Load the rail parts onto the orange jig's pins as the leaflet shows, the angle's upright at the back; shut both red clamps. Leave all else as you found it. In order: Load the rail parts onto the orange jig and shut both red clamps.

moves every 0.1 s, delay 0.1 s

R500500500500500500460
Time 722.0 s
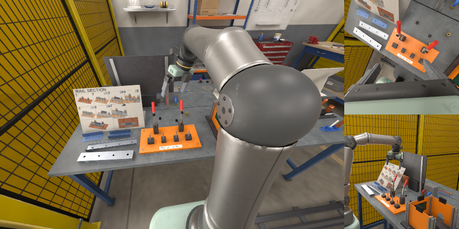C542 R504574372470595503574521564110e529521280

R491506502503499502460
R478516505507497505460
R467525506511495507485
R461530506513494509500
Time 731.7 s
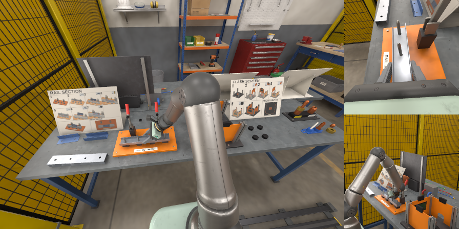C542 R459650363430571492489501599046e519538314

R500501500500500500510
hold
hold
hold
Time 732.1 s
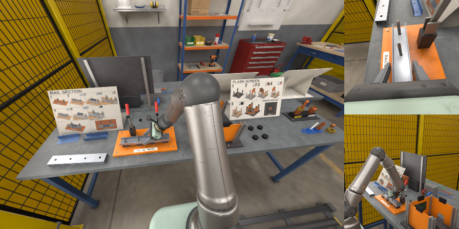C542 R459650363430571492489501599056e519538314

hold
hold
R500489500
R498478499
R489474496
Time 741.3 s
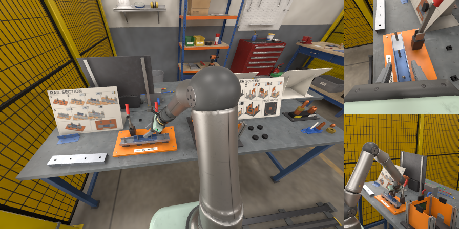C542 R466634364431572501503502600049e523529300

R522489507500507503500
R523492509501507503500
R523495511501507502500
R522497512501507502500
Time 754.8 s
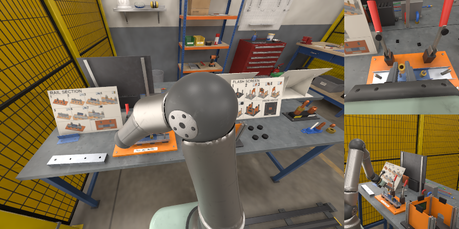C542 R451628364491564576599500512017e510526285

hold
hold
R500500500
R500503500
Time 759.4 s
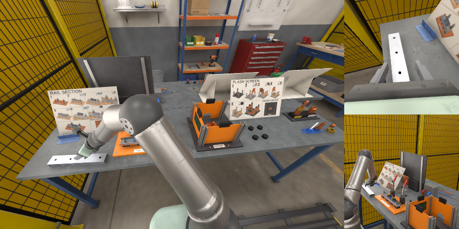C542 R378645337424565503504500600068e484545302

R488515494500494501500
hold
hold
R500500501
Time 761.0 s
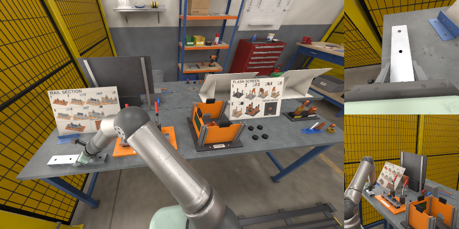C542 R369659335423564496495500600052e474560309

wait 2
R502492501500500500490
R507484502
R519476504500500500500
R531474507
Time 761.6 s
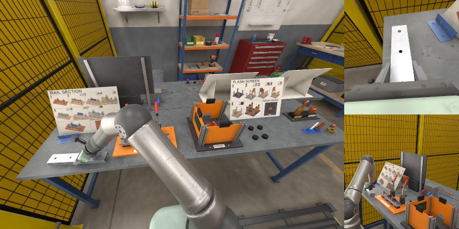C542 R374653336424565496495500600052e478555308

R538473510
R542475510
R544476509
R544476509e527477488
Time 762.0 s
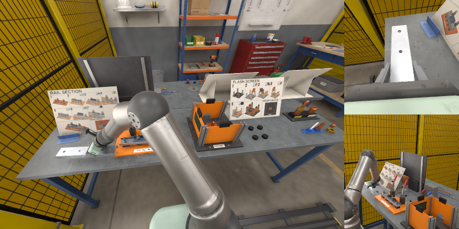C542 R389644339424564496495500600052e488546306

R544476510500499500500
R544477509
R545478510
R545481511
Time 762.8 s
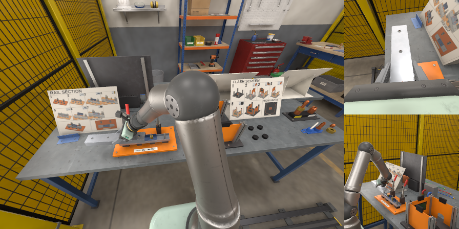C542 R432628351423564495493500600052e513530298

R546497520
R546500520500499500500
R543507519500498500500
R538513517500498500500
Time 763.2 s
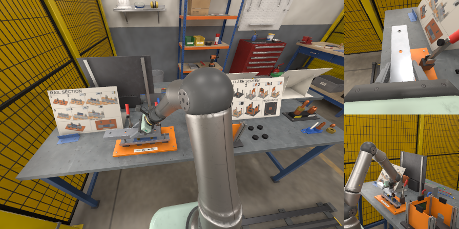C542 R449629358424564493491500600052e518529300

R526518512
R514520506
R505513503500499500500
R502503501
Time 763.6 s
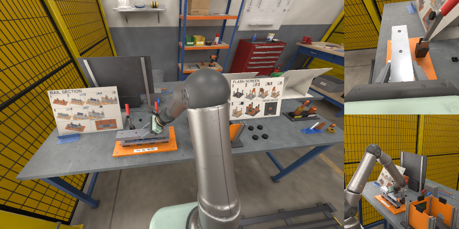C542 R459637363424564491489501599052e520533307

hold
hold
R500505500
R500511500
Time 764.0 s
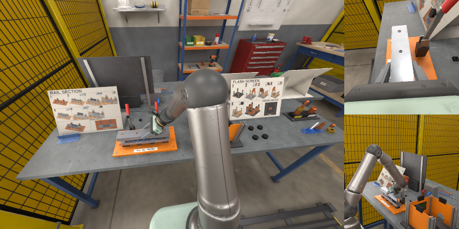C542 R459638363424565491488500599052e519534309

R500515500
R500514500
R500513500
R500510500e495505506
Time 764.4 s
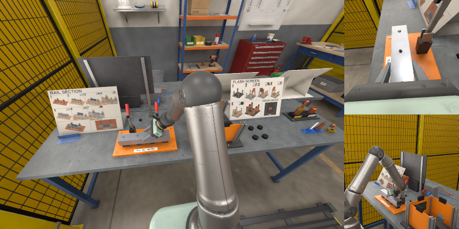C542 R459645363424565491489500599052e518537313

R500505500
hold
hold
R500501500500500500510
R500501500500500500509
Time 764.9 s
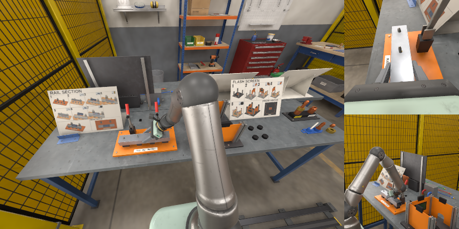C542 R459646363424564491489500599052e517537314

hold
hold
hold
hold
R500486500
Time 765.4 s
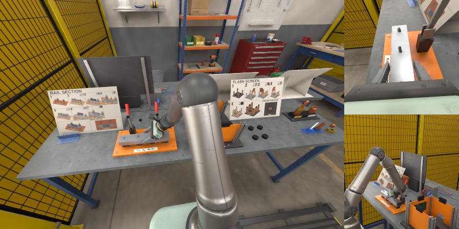C542 R459646363424564491489500599061e517538314

R499473499500500499500
R491468495501500497500
R481470492501500496500
R473475491500500496500
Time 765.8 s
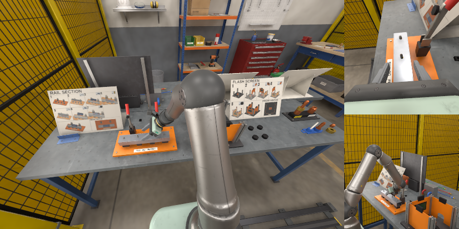C542 R456635361426566492489500599061e518531303

R472482494500500496500
R482491497
R494497499
R500499501500500500500
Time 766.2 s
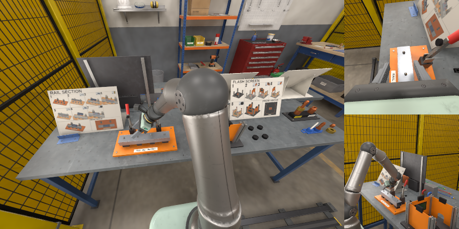C542 R447629359429570492489500599061e516530300

R500500500
B500501500
B500507500
B500518500
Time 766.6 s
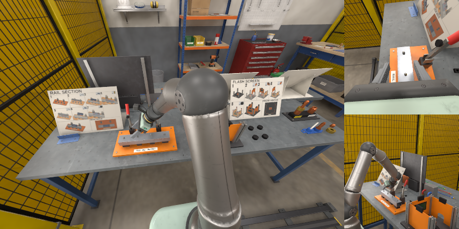C542 R447629359429570492489500599061e515530300

B501530500
B501541500
B500550500
B501556500
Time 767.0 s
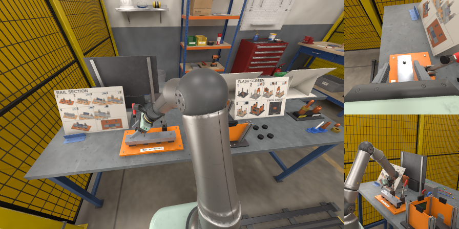C542 R447629359429570492489500599061e515530300

B502560501
B501562501
B501562500
B502558500
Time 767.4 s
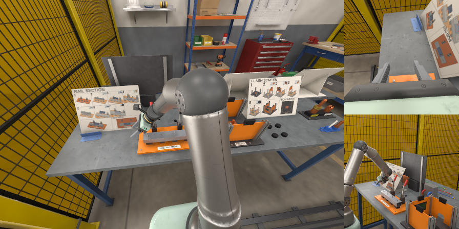C542 R447629359429570492489500599061e512530300

B501552500
B500544500
B501534500
B501522500
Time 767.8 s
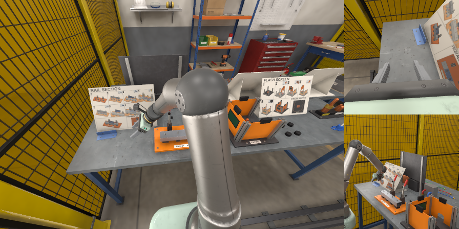C542 R447629359429570492489500599061e516530300

B500510500
hold
hold
R487497504500499498460 B500501500
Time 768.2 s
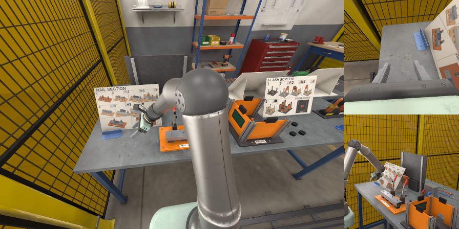C542 R447629359429570492489500599061e516530300

R473496508501498497460
R462501515501498497469
R458505522500498497500
R456510525500497497500
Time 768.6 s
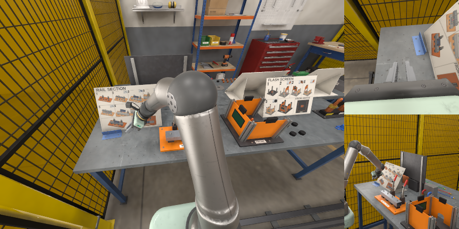C542 R434628365432573490486500599018e507536306

R457515526501497497500
R459519526502498496500
R460523524502498495500
R460526522502499493500
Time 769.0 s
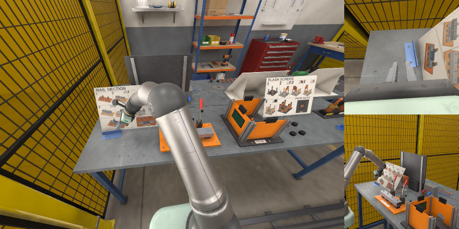C542 R416635376437577488481500598018e493550316

R462529519502500492500
R468528513502500491500
R477524509502500491500
R487514505502500495500
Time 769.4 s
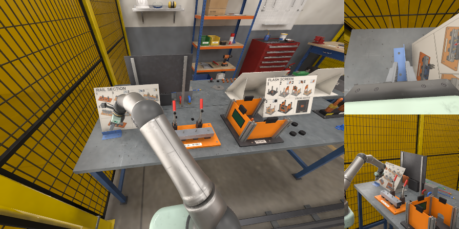C542 R400647383448585489480501598018e479567321

hold
hold
hold
hold
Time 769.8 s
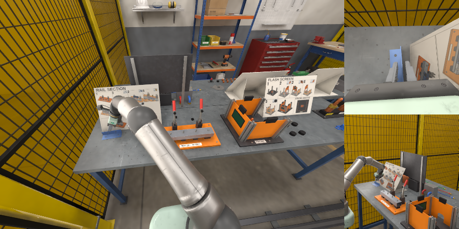C542 R398650384451586490480500598018e477569321

hold
R501500501
hold
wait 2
R497508499500500499500
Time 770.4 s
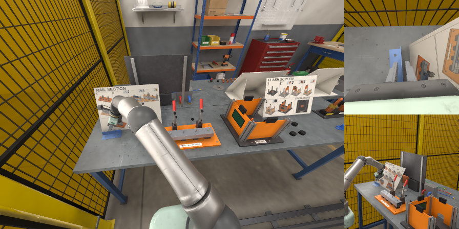C542 R399650384451586490480500598018e478569321

R493515499
R492518498
R494515498
R496508499
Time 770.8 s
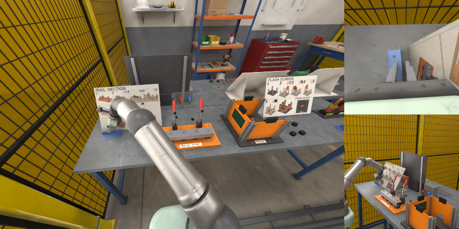C542 R396656384451587490480500598018e475573322

R498503500
hold
R500500500500500500482
hold
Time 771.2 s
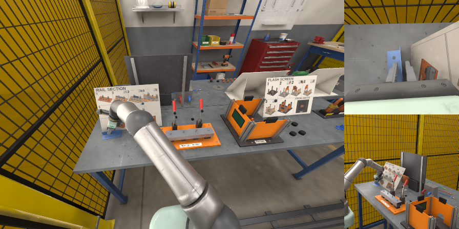C542 R395657384451587490480500598018e475574322

hold
hold
hold
hold
R502491499
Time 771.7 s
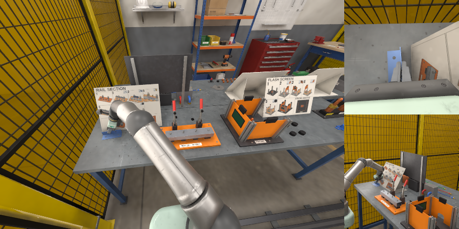C542 R395657384451587490480500598002e475574322

R504481497
R511472491500500501500
R518467485
R525463482500501500500
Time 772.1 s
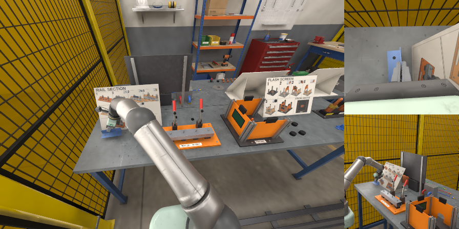C542 R399648381450586490480500598002e479562318

R528464481
R531467480499502500500e521462475
R533469481
R535470481500502499500
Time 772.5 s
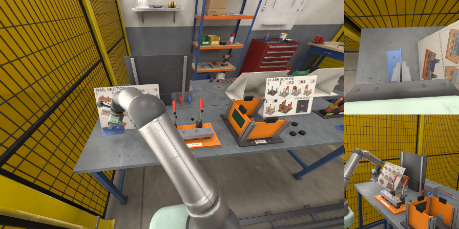C542 R411633372450586491483500599002e489545307

R536472483500503499500
R530477485499503499500
R523482490499503499500
R513490495
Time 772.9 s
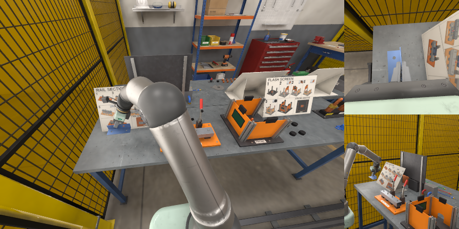C542 R425622365450586494487500599002e499534297

hold
hold
hold
B500499500
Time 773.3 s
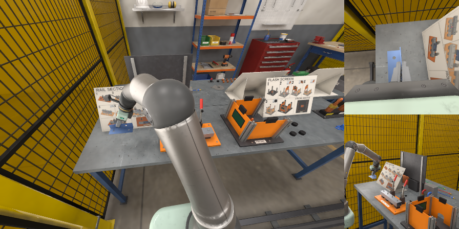C542 R428620364450587494488500599002e500534297

B500494500
B500486500
B499476500
B499467500
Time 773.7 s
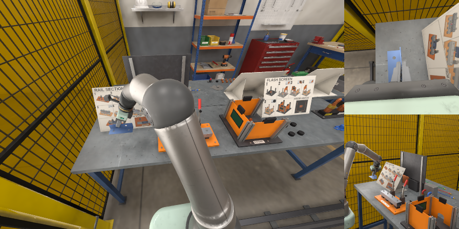C542 R428620364450587494488501599002e500534297

B500458501
B499451501
B498445501
B499440500
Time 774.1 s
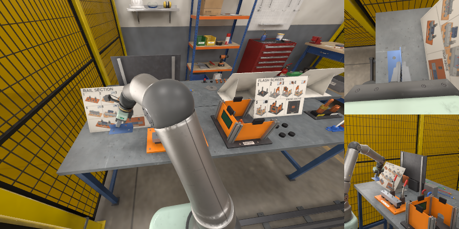C542 R428620364450587494488500599002e497534297

B499436500
B498434501
B498434501
B498435501
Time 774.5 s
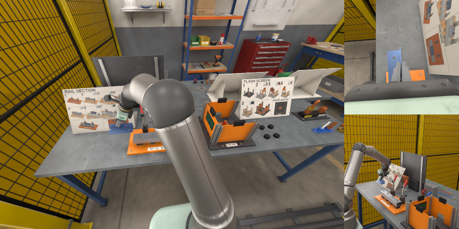C542 R427620364450587494488500599002e500534297

B499437501
B499441501
B498447500
B499453500
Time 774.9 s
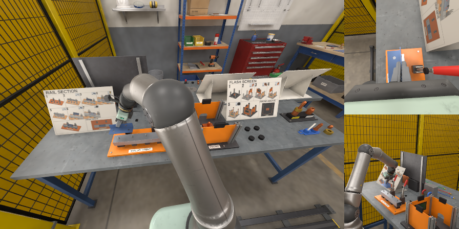C542 R427620364450586494488500599002e500534297

B499460500
B499469501
B500478501
B499487500
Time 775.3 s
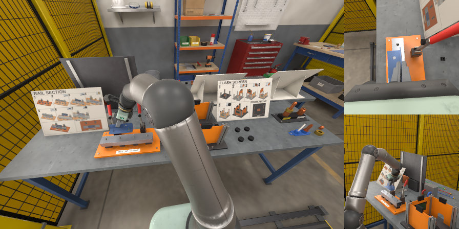C542 R427620364450586494488500599002e499534297

hold
hold
hold
hold
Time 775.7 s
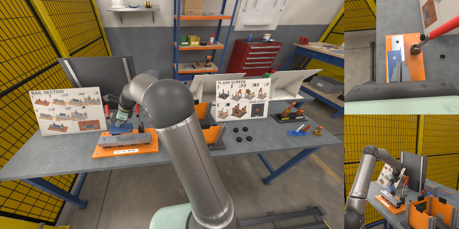C542 R427620364450587494488501599002e500534297

hold
hold
hold
R501508502500501500500
R501517504
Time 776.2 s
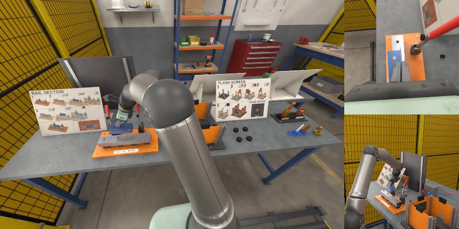C542 R427620364450587494488500599002e500534297

R501520504500501500500
R500518501
R500511500
R500503500
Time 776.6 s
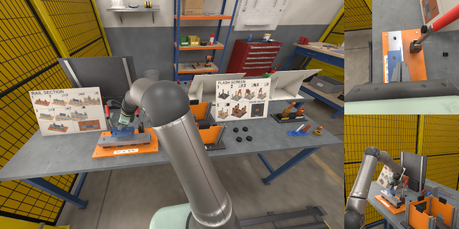C542 R428629365450587494490500599002e498536300

hold
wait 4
R499500500
hold
hold
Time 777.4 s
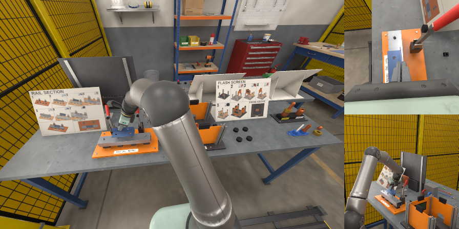C542 R427629365450587494490500599002e498536300

hold
R501506499
R501512499500500499500
R500514500
